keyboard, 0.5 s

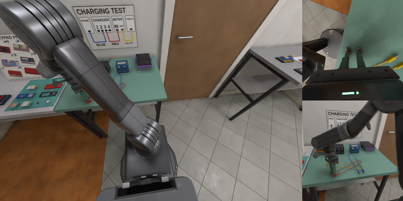R -431 525 418, 11 98 -18, -54 21 82, 22. Base. Camera 1395, 0 80 60, 100 0 0

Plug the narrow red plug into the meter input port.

> a5 f8 w9 i11 j7
